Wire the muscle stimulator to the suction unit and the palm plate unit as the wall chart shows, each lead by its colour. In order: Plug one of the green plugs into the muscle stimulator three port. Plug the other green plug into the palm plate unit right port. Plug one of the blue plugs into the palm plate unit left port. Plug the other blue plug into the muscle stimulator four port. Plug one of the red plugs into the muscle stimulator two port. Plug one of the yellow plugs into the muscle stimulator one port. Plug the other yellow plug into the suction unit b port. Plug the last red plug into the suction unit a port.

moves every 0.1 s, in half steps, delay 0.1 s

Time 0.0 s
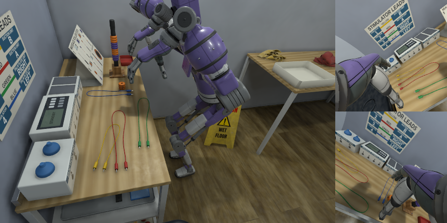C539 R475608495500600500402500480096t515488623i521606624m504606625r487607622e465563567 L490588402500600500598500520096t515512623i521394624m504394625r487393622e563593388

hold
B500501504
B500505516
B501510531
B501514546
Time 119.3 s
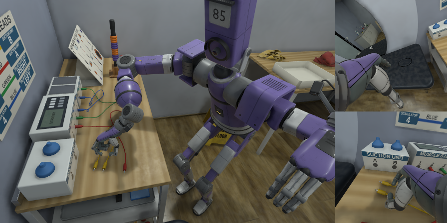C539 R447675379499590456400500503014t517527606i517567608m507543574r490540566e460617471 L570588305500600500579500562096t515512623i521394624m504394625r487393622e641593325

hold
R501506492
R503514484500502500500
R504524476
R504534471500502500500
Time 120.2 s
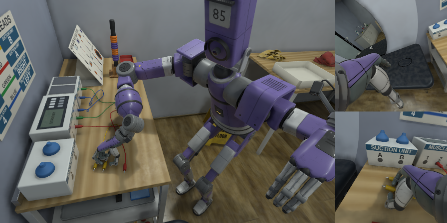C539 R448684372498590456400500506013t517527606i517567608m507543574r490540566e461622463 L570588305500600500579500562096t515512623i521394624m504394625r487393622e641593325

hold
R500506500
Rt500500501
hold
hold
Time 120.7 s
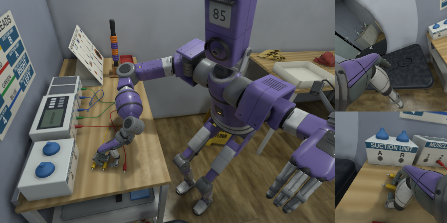C539 R448685372497590456400500506013t517527606i517567607m507543574r490540566e461623463 L570588305500600500579500562096t515512623i521394624m504394625r487393622e641593325

Rt500504500i500495500
hold
hold
Rt500503501i500495501
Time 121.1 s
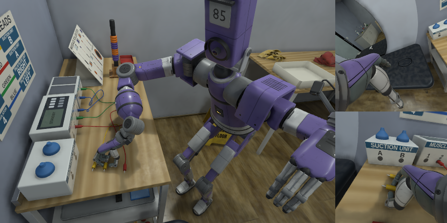C539 R448685372497590456400500506009t518530606i518563607m507543574r490540566e461623463 L570588305500600500579500562096t515512623i521394624m504394625r487393622e641593325

hold
Ri501495500
Rt500503500i501495500
Rt500502500i500499500
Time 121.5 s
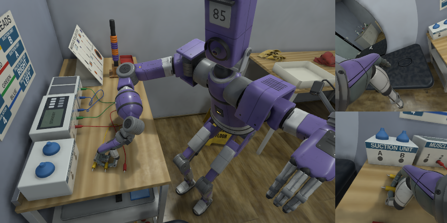C539 R448685372497590456400500506004t518532606i518559608m507543574r490540566e461623463 L570588305500600500579500562096t515512623i521394624m504394625r487393622e641593325

Rt500506497i501494496m500500499r500500499
Rt501514492i502487491m500500497r500500497
Rt502519489i504482488
Rm500500497r500500497
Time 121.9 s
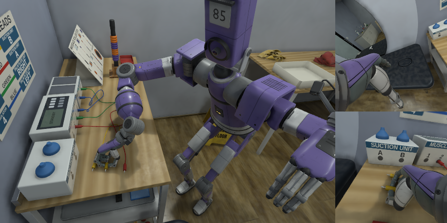C539 R448685372497590456400500506001t518534605i523557606m507543572r490540564e461623462 L570588305500600500579500562096t515512623i521394624m504394625r487393622e641593325

R499500502500504500500t502520489i499482489m500500497r500500497
R498490504500510500500i503482490m500500497
R498472506499520497500m500500497r500500497
R493450510497530497500t503516491i503485491m500500497
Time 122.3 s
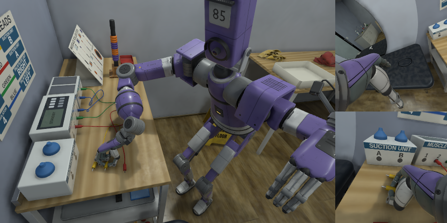C539 R448685372496590456400500510000t518535606i519557607m507543569r490540561e461623462 L570588305500600500579500562096t515512623i521394624m504394625r487393622e641593325

R489444521496536494500t502512493i502489494m500500497r500501497
R483450534496538494500t502510494i502491495m500500497r500501497
R476462546496538494500t501512493i502489494m500500497
R471474553496538494500t502514492i503487492m500501498r500501499e496482518
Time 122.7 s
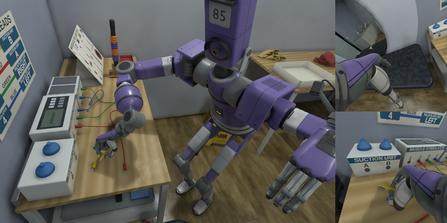C539 R446674376488589456406505534001t518534606i519557607m507543565r490541557e460620462 L570588305500600500579500562096t515512623i521394624m504394625r487393622e641593325

R467486556496538494500e498488525
R466496557498538495500t501510495i502491495m500501499r500501499
R467504556498538495500t501509495i502492496m500501499r500501499
R465508555496538494500
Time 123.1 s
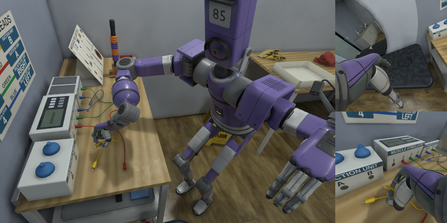C539 R438670388480588457420510559002t519534606i519557607m507544563r490542556e460618467 L570588305500600500579500562096t515512623i521394624m504394625r487393622e641593325

R463510556496538494500t500509495
R460510552498538495500
R456514546498540495500
R450518539498540495500
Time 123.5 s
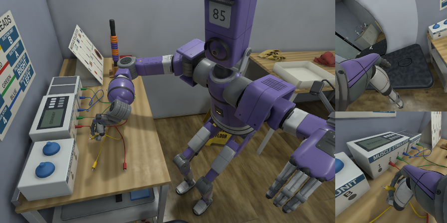C539 R430672400472588462440515578002t518534606i520557608m507545562r490543555e460619472 L570588305500600500579500562096t515512623i521394624m504394625r487393622e641593325

R450520529495538496500t501510495i501490495m500500501
R452520516495538496500t501509495i500491495
R462518507497532497500t502511494i501489494
R476512500499522497500t502513492i502487492
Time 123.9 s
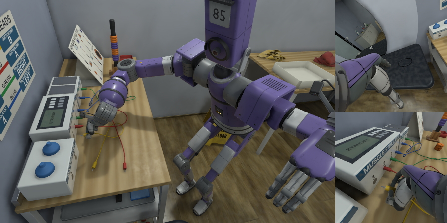C539 R418677407465588469468520593002t518534606i519557608m507545563r490543555e460621470 L570588305500600500579500562096t515512623i521394624m504394625r487393622e641593325

R487506499499512497500t502515491i503486491
R494502498500506500500t501511494i501489494m500500499r500501500
Rt500508496i502492496
hold
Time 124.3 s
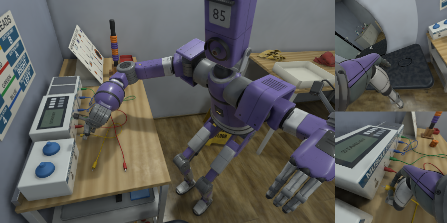C539 R416678407463589472476520595002t519534606i522557608m507545562r490543555e461622466 L570588305500600500579500562096t515512623i521394624m504394625r487393622e641593325

Ri498491494
hold
hold
hold
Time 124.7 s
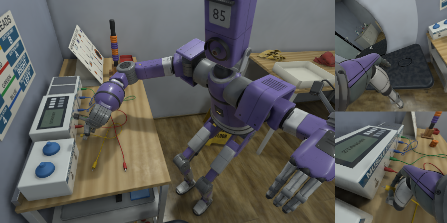C539 R416678407463589472476520595002t518534606i518557608m507545562r490544555e461622465 L570588305500600500579500562096t515512623i521394624m504394625r487393622e641593325

R494498499501508492500
R490498498504512486500
R489498495503510488500
R490500498i502491496m500500501
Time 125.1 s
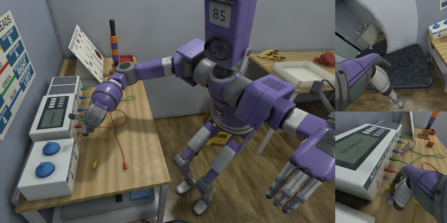C539 R415678406467591475483520596002t518534606i518557608m507545562r490544555e460622463 L570588305500600500579500562096t515512623i521394624m504394625r487393622e641593325

R491500500
R494500499
R493500497i501491495
R493500497
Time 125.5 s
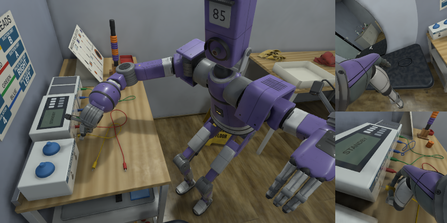C539 R413678406468592476484520597002t518534606i520557608m507545563r490544555e460621461 L570588305500600500579500562096t515512623i521394624m504394625r487393622e641593325

R492498499
R494498499
R494500499
R494500499
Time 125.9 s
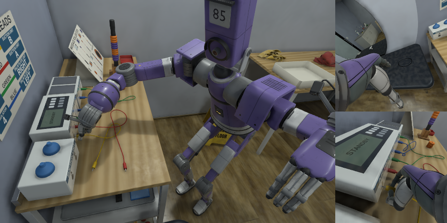C539 R412678406468592476484520597002t518534606i519557608m507545563r490544555e460621460 L570588305500600500579500562096t515512623i521394624m504394625r487393622e641593325

Rt502510495i502490494
R496500498t502512494i502488493
Rt503514492i503486491
Rt503516491i502484490
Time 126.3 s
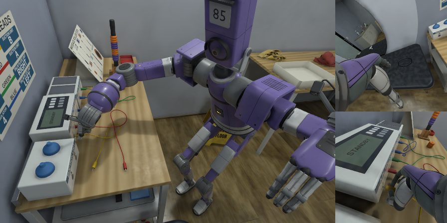C539 R411678406468592476484520597002t518534606i519557608m507545563r490544555e461621459 L570588305500600500579500562096t515512623i521394624m504394625r487393622e641593325

Rt503518490i504483489
Rt503520488i504482488
hold
hold
R492500499
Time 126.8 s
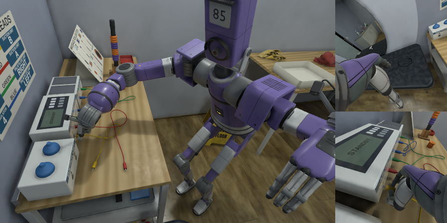C539 R411678405468592476484520597002t518534606i519557607m507545563r490544555e461621459 L570588305500600500579500562096t515512623i521394624m504394625r487393622e641593325

R487500499
R484500497
R485500495
R483498495
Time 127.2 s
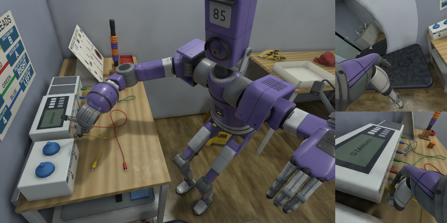C539 R410678405468592476484520597001t517535606i519557607m507545563r490544555e461621458 L570588305500600500579500562096t515512623i521394624m504394625r487393622e641593325

R481498494
R483500495
hold
R493500497
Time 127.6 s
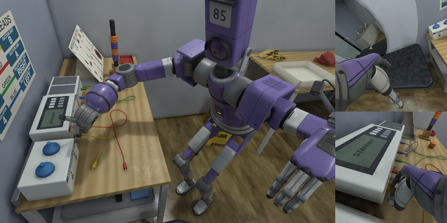C539 R408678405468592476484520597001t516535605i518557607m507545563r490544555e461621457 L570588305500600500579500562096t515512623i521394624m504394625r487393622e641593325

R498500499
R501500503
R503500503
R504500502
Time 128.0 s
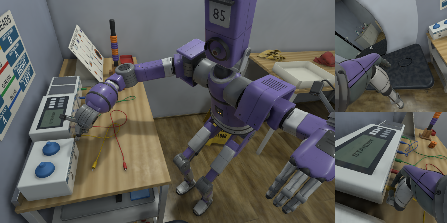C539 R409678405468591476484520597001t517535606i519557607m507545563r490544555e461621458 L570588305500600500579500562096t515512623i521394624m504394625r487393622e641593325

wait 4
Rt502510495i502490495
Rt499500500i500499500
Rt500499500i500501500
Rt500498499
Rt500498500i500501499
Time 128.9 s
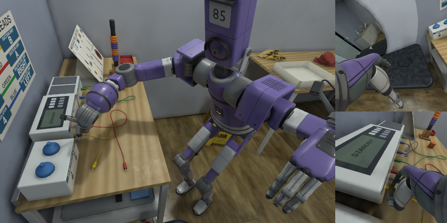C539 R409678405468592476484520597003t518533607i519558608m507545563r490544555e461621458 L570588305500600500579500562096t515512623i521394624m504394625r487393622e641593325

Rt500497500i500502499
Rt499492500i498509499m500499504r500498504
Rt499493500m500499506r500499505
Rt500498500i499505500m500500506r500499505
Rt500501500m500500506r500499505
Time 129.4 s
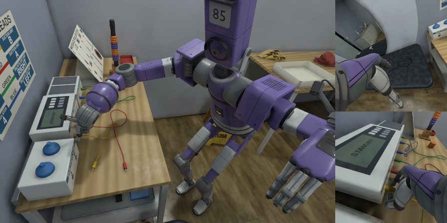C539 R409678405468592476484520597013t517527606i518564607m507544565r490542558e461621458 L570588305500600500579500562096t515512623i521394624m504394625r487393622e641593325

R502496501500496500500m500499505r500499505
R503490503500490500500r500498504
R507478503501482503500m500500502
R514466502502472505500
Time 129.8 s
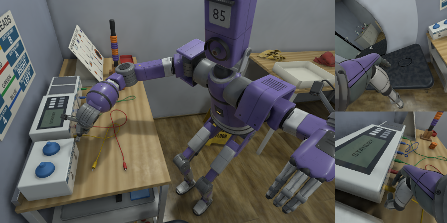C539 R409677405469592475480520596014t517526606i517567607m507543573r490541565e460620460 L570588305500600500579500562096t515512623i521394624m504394625r487393622e641593325

R521458496501466507500
R526460491501464507500
R531468483502464505500
R535474476502462505500
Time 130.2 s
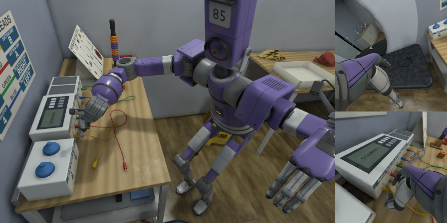C539 R414669404471590469458517589014t517526606i517567607m507544574r490540566e460617468 L570588305500600500579500562096t515512623i521394624m504394625r487393622e641593325

R532480470502462505500
R534488467502464505500
R535492465502464505500
R533496464502464505500
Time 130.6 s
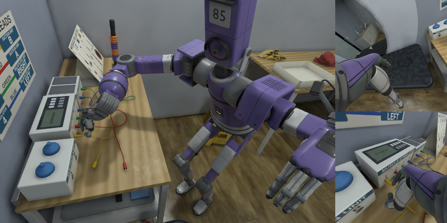C539 R421665398477590463434513574014t517527606i517567607m507544574r490540566e459615471 L570588305500600500579500562096t515512623i521394624m504394625r487393622e641593325

R532500462502464505500
R532504462501464507500
R532508462501462507500
R529514464500464504500e500498500
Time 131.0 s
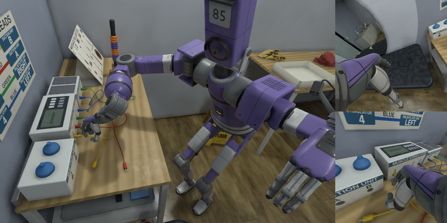C539 R429664390483590459416508554014t517527606i517567607m507544574r490540566e459615471 L570588305500600500579500562096t515512623i521394624m504394625r487393622e641593325

R526520465500464504500
R522526468502464505500
R516534472502464505500
R509536480501464507500
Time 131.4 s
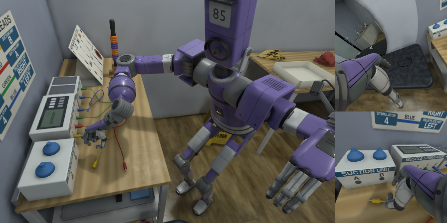C539 R435668382491590457405504530014t517527606i517567607m507544574r490540566e460616470 L570588305500600500579500562096t515512623i521394624m504394625r487393622e641593325

R503528488500470504500
R501520494501478503500
R500510496499488502500
hold
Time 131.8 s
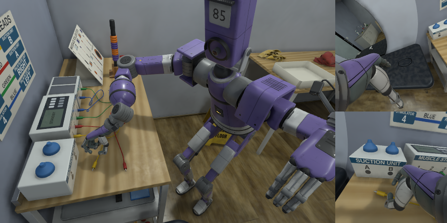C539 R436675379497590457400501508014t517527606i517567607m507544574r490540566e460618472 L570588305500600500579500562096t515512623i521394624m504394625r487393622e641593325

R500502500
R499502502500500500500
hold
hold
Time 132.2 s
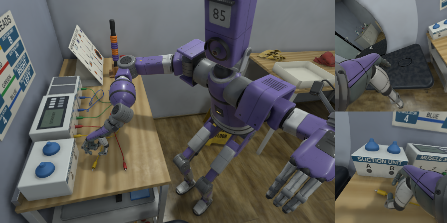C539 R436675379498590456400500506014t517527606i517567607m507544574r490540566e460618473 L570588305500600500579500562096t515512623i521394624m504394625r487393622e641593325

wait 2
R500504491
R499512482
R499524473
R499534471
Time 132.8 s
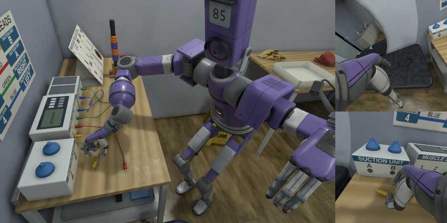C539 R436677377498590456400500506014t517527606i517567607m507544574r490540566e460619471 L570588305500600500579500562096t515512623i521394624m504394625r487393622e641593325

R500538476
R499534487
R500524496
R501516498
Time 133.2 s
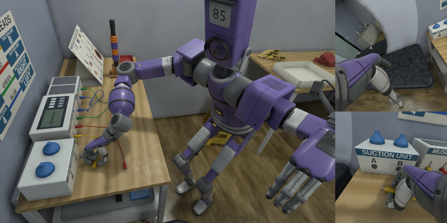C539 R436684372498590456400500506014t517527606i517567607m507544574r490540566e461623465 L570588305500600500579500562096t515512623i521394624m504394625r487393622e641593325

R500508500
R500506500
Ri500500501
hold
Rt500500501
hold
Rt499500501
hold
Rt500503501i500498501
Rt500505500i500495500
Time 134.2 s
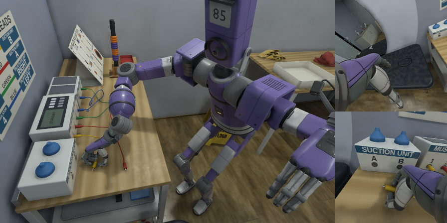C539 R436685372498590456400500506014t517527606i517567608m507544574r490540566e461624465 L570588305500600500579500562096t515512623i521394624m504394625r487393622e641593325

hold
Ri501495500
Ri501495500
Rt499502500
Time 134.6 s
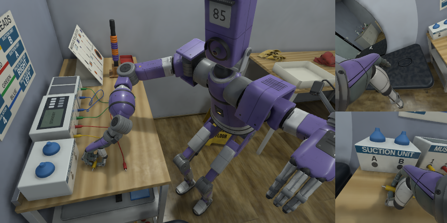C539 R436685372497590456400500506008t518531606i518563607m507544574r490540566e461624465 L570588305500600500579500562096t515512623i521394624m504394625r487393622e641593325

Rt499502500i500496500
Rt499501500i499500500
Rt500506498i501494497m500500499r500501499
Rt502514493i503487492m500500497r500500497
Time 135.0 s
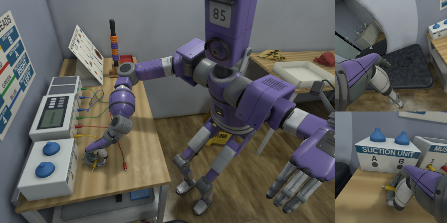C539 R436685372497590456400500506004t518532606i518559607m507544574r490540566e461624465 L570588305500600500579500562096t515512623i521394624m504394625r487393622e641593325

R499504502t502519489i504482488
R499500502499506497500i504484490m500500497r500500497
R499494502497512497500t502520489i504482489m500500497r500500497
R500484500494522493500t502518491i504483491m500500497
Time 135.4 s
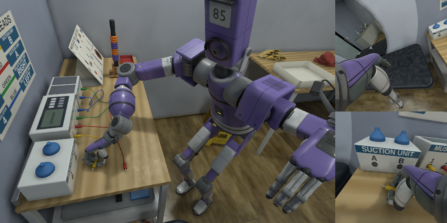C539 R436685372498590456400501507001t518534605i519557606m507544571r490540562e461624465 L570588305500600500579500562096t515512623i521394624m504394625r487393622e641593325

R502474501492530492500t501513493i503487493m500500497r500500497
R502470501493534491500t501509495i502491495m500500497
R502470501493536491500t501508496m500500497r500501497
R501470503491536490500t501509495m500500497e498490480
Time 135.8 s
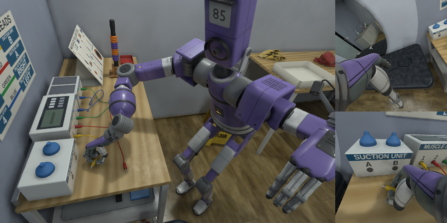C539 R436681372493588453404507527001t518534606i518557607m507544567r490540559e461624462 L570588305500600500579500562096t515512623i521394624m504394625r487393622e641593325

R503470503491534490500t501512494i502488493m500500497r500501498
R503470503493536491500t501508496i501491495m500501498r500501499
R504472506493536491500r500501499
R506478511493536491500t501510495i501490495r500502499
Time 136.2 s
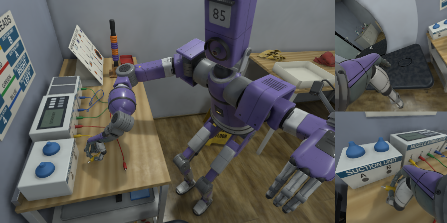C539 R436674373487586450415516550001t518534606i520557608m507544563r490542556e461622458 L570588305500600500579500562096t515512623i521394624m504394625r487393622e641593325

R506484516491534490500t501509495i502491495
R501500518491534490500
R495514517491536490500
R487522510494536489500
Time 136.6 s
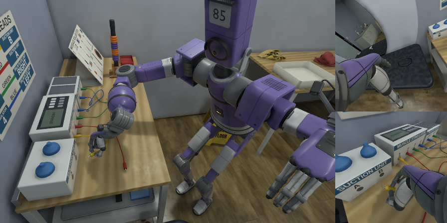C539 R437671375481584449430525567002t518534606i519557608m507545563r490543555e461623457 L570588305500600500579500562096t515512623i521394624m504394625r487393622e641593325

R481520503494536489500
R478518499493536491500
R477516499492534492500t502511494i502489494
R477514497491534490500t502513493i502487492
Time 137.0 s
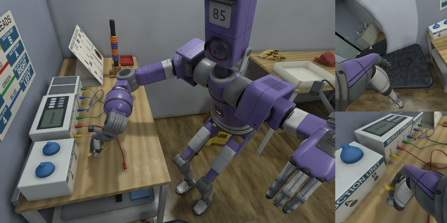C539 R433675377473583451455534583002t518534606i519557608m507545563r490543555e462626453 L570588305500600500579500562096t515512623i521394624m504394625r487393622e641593325

R482510496491532490500t501512494i501488493
R488508497494526493500t501510495i499490494m500500499
R493504497497516497500t502509495i499491495
R496502498498508499500
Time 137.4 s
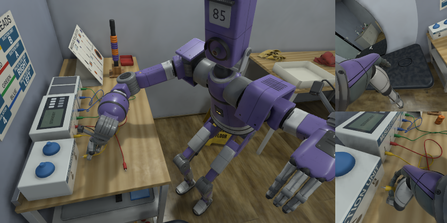C539 R429678377467582453478542588002t517534606i520557608m507545563r490543555e464627448 L570588305500600500579500562096t515512623i521394624m504394625r487393622e641593325

hold
hold
Ri502492496
hold
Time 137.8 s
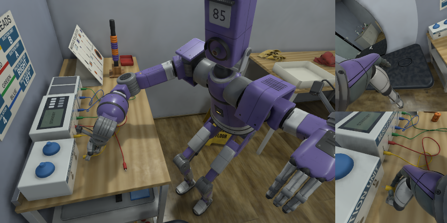C539 R428678376466582454481542589002t518534606i519557607m507545562r490543555e464627447 L570588305500600500579500562096t515512623i521394624m504394625r487393622e641593325

hold
hold
hold
hold
R494498499502506496500
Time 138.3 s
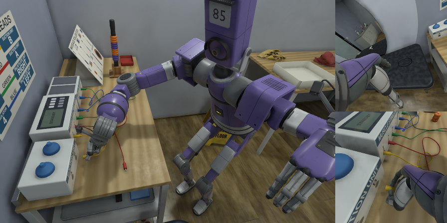C539 R428678376466582454481542589002t518534606i520557608m507545562r490543555e464627447 L570588305500600500579500562096t515512623i521394624m504394625r487393622e641593325

R489498500501510494500
R490498498
R490500498500502500500
R492500499
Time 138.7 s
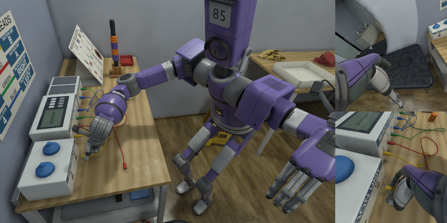C539 R427678376467583455486543589002t518534606i520557608m507545562r490543555e464627446 L570588305500600500579500562096t515512623i521394624m504394625r487393622e641593325

R492500499
R492500499
R492500499
R494500498
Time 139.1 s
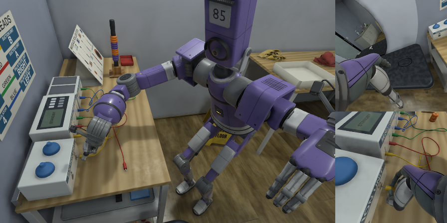C539 R425678376466583456486542590002t518534606i520557608m507545562r490543555e464627445 L570588305500600500579500562096t515512623i521394624m504394625r487393622e641593325

R494500498
R494500499
R494500499i501490494m500500501
Rt502512494i501488493
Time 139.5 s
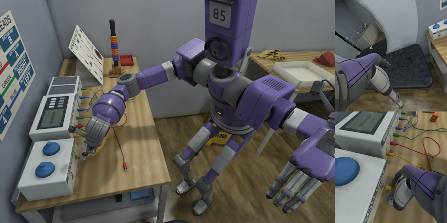C539 R424678376466583456486542590002t518534606i520557608m507545562r490543555e465626444 L570588305500600500579500562096t515512623i521394624m504394625r487393622e641593325

Rt503514493i502486492
Rt503516491i502485490
Rt504518489i504484489
R496500500t504520488i504482488
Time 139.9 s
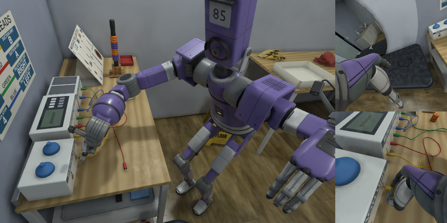C539 R424678376466583456486542590002t518534606i519557607m507545563r490543555e465626444 L570588305500600500579500562096t515512623i521394624m504394625r487393622e641593325

hold
hold
R492500499
R486500498
